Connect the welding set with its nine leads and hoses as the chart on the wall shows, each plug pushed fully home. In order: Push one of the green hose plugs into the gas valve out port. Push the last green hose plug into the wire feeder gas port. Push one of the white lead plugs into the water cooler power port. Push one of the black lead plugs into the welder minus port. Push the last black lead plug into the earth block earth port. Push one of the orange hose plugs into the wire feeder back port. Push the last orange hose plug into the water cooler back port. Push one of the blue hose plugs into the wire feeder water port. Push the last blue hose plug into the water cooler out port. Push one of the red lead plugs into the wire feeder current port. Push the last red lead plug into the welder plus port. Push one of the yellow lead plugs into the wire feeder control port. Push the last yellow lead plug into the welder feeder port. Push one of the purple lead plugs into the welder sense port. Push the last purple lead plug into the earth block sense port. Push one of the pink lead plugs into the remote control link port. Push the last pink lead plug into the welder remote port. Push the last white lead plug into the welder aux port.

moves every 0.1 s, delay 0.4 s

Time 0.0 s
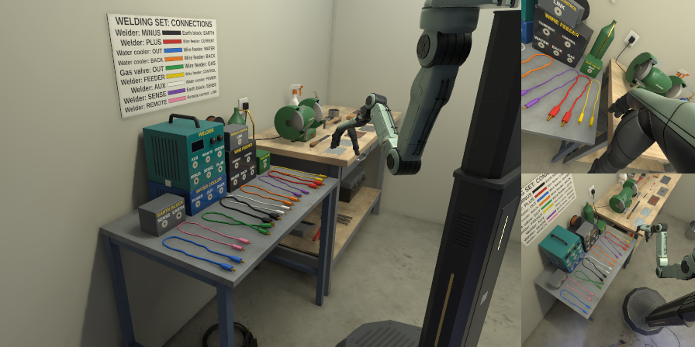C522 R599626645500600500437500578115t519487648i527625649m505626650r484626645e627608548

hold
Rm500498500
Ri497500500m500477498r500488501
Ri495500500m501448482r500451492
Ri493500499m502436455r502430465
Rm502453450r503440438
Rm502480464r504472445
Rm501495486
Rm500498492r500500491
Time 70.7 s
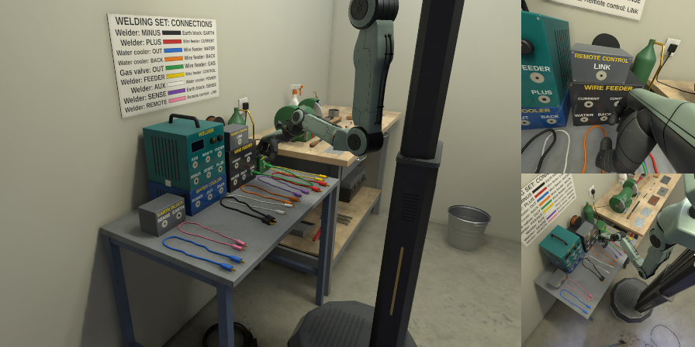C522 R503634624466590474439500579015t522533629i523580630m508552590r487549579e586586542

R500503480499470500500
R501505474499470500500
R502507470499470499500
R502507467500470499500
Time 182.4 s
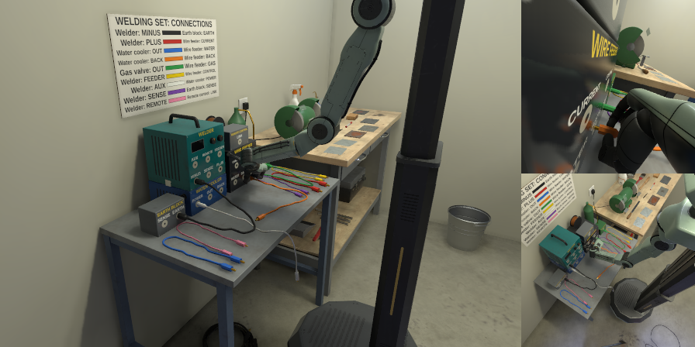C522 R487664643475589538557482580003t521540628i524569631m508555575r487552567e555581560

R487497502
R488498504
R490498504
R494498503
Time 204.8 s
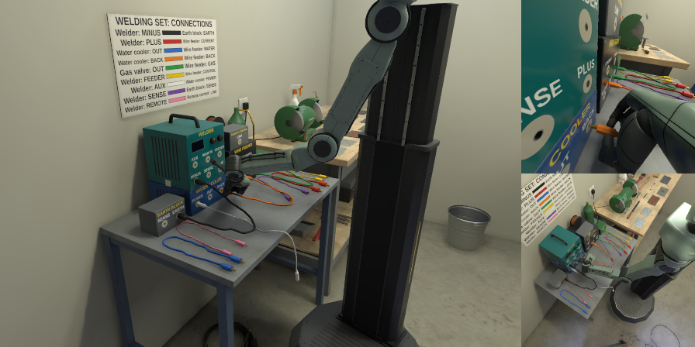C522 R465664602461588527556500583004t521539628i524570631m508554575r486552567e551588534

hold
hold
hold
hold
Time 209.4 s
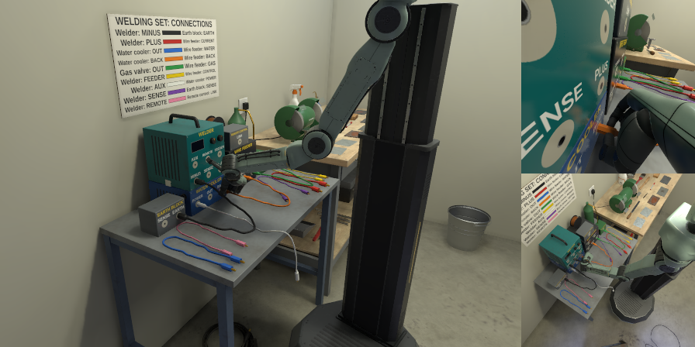C522 R461664604460588526553500585002t521541627i524570630m508554575r486552567e547586535

R500500500
R501500500
R501500499
R501500499t504521489i505479487
Rt503517492i503483490m500501499r500501499
Rt503512495i503487493r500501498
Rt502512495r500501499
Rt501515493i499485491
Rt502517492i501482490m500499501r500499501
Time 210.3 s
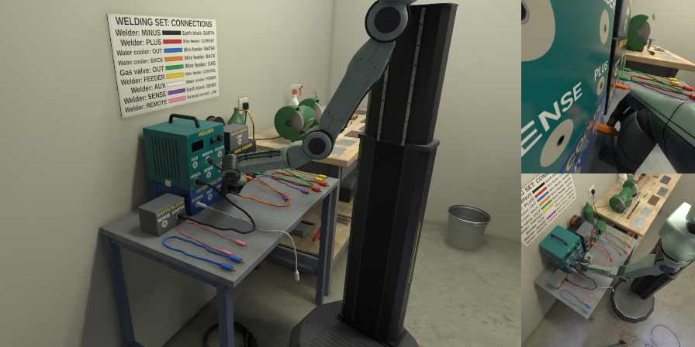C522 R461664604460588526553500585002t521541627i524570630m508554575r486552567e548586535

Rt503519490i502480488
Rt503521488i502478486
R501500499t503519490i504481488
Rt502509496i502491495
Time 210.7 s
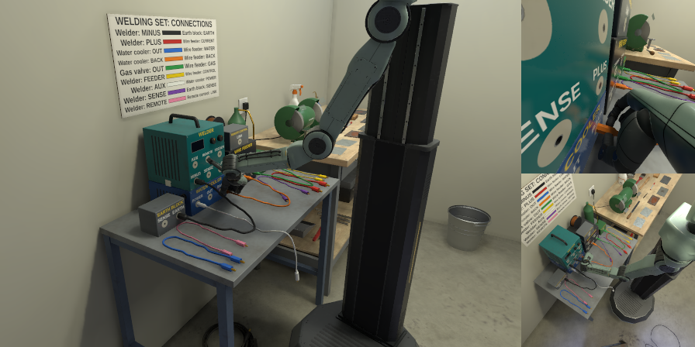C522 R461664604460588526553500585003t522541628i527571631m508555575r486553566e548586535

Rt500499500i499500500
hold
Rt500499500i500501500
hold
Rt500499500i500501500
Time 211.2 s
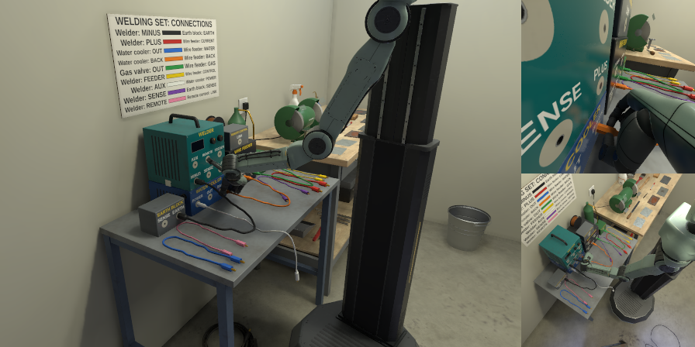C522 R461664604460588526553500585003t521540628i525571631m508554576r486552567e548586535

Rt500494500i499506499m500500502r500499502
Rt501491500i499509499m500499507r500498506
Rt501494500i499507499m500498509r500497508
Rt501499501i500502500m500498509r500498508
R501498499t500502501m500500507r500499506
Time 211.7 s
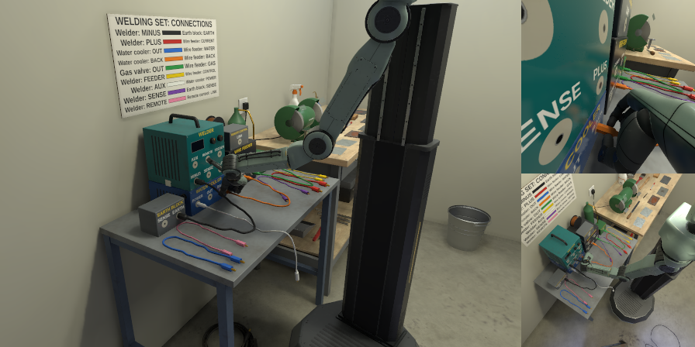C522 R461664603460588525553500585007t521538628i524573631m508554576r486552567e548586535

R503495498r500500504
R506488494t500501500r500500503
R509482489m500500501
R510474482
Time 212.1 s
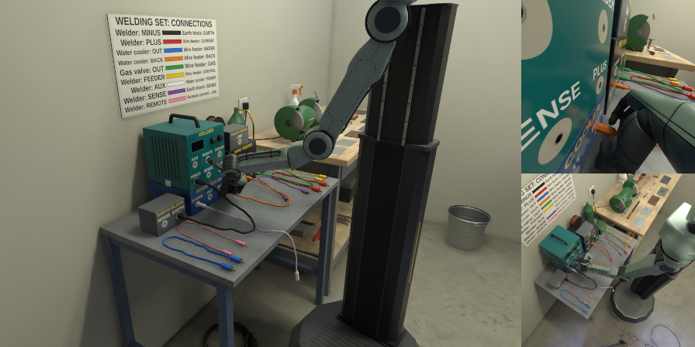C522 R461664603460588526553500585016t522531628i523581630m508552586r487548576e548586535

R511467475m500500501
R511463468500499499500
R511462463499498499500
R510466458499495499500
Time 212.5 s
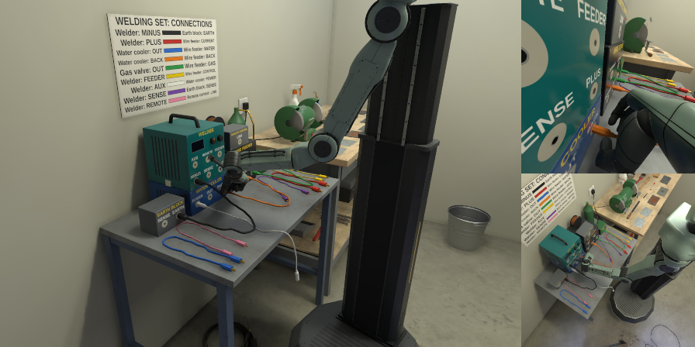C522 R464657600460588525553500585014t522533629i523580630m508552589r487548580e556589532

R510473452498490498500
R510482446497483497500
R511490441496478496500
R511496439496475495500
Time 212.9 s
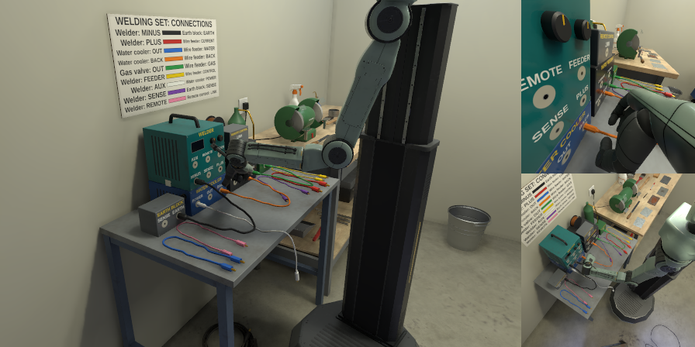C522 R469641585459588524551500586014t522533629i523580630m508552590r487548580e565593526

R511499438495473495500
R511501439495472494500
R511502441496471493500
R511503442497470493500
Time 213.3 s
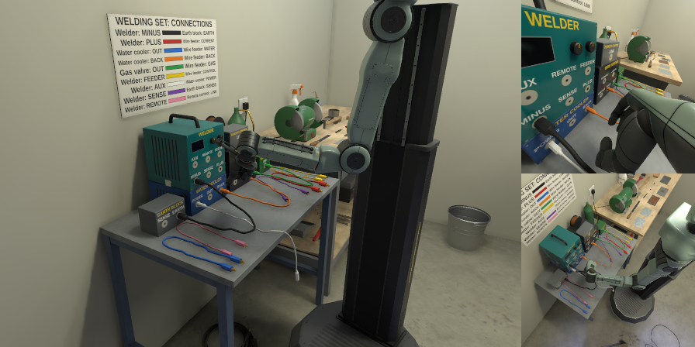C522 R473634560460591509527502596014t522533629i523580630m508552590r487548580e579595522

R511504442498470493500
R511504442498470493500
R511504442498470493500
R509506443499470493500
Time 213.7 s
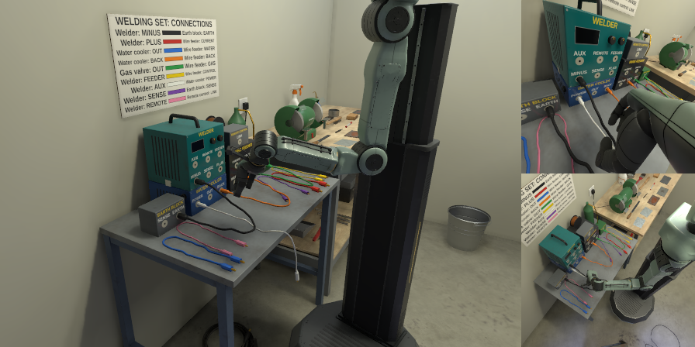C522 R477635533469594489486506599014t522533629i523580630m508552590r487548580e588595522

R507509444501471492500
R504514450501474493500
R501521458500477495500
R500525470500483496500
